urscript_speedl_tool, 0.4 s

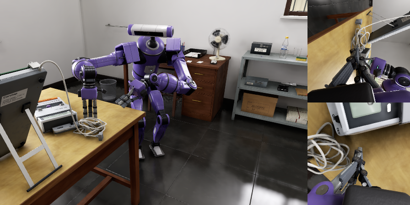R -356 582 1137, -2 99 -16, -19 15 97, 0. L -179 510 1158, -68 41 -61, -15 -89 -42, 0. Camera 1376, 0 40 92, 100 -1 0

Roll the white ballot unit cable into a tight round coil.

speedl(in_tool([-0.003, -0.036, 0.021, -0.02, 0.00, 0.07]), a=5) # right
rq_move(252) # right
speedl(in_tool([0.000, 0.000, 0.000, 0.00, 0.00, 0.00]), a=5) # left
rq_move(255) # left
